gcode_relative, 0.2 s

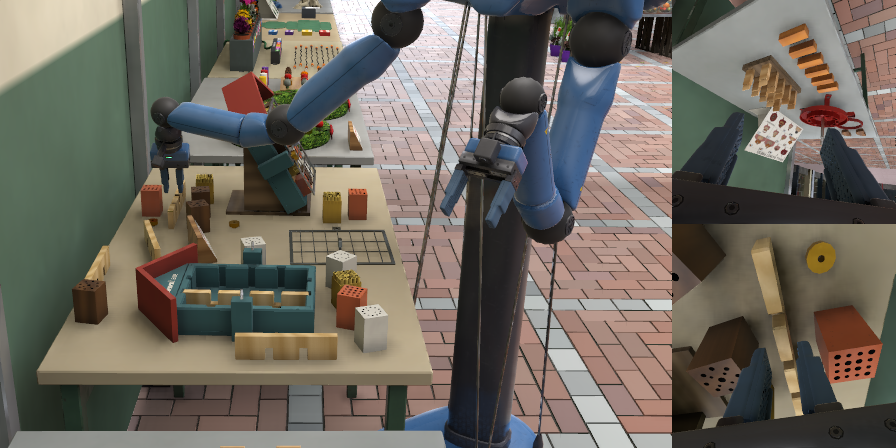R 127 -815 88, -23 -13 -96, 50 -86 0, 26. L 555 132 338, 69 -12 -71, 17 99 0, 72. Base. Camera 1761 509 797, -83 -42 -36, -46 89 2

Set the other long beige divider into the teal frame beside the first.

T1 G91 G1 X-6.4 Y-2.7 Z-24.6 A0.0 B0.0 C0.0 S23.5
